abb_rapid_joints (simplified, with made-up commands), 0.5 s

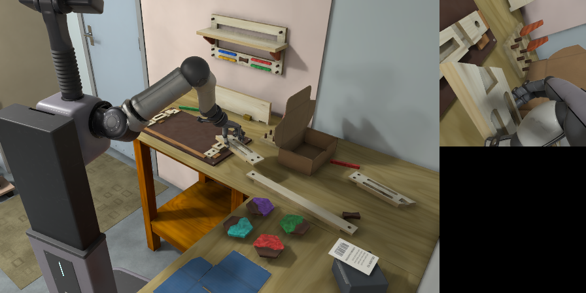R joints 146 42 -2 113 -120 -46 92, 469 -382 967, -15 -29 -95, 88 -47 1, 52, tips 13 7 105, 20 72 105, 5 72 105, -9 36 46. Torso joints 824. Base. Camera -699 -840 1728, 78 35 -53, 41 -91 1
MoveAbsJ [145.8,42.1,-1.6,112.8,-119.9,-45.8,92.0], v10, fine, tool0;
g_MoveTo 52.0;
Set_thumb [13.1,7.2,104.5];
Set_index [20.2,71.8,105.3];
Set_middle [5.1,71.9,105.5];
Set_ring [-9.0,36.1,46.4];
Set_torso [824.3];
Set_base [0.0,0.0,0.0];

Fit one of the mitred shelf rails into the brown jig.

MoveAbsJ [153.7,42.8,2.0,131.9,-137.0,-57.3,109.6], v200, fine, tool0;
g_MoveTo 37.0;
Set_thumb [15.5,40.5,96.6];
Set_index [18.9,53.9,103.3];
Set_middle [4.5,55.5,101.6];
Set_ring [-9.1,36.2,46.3];
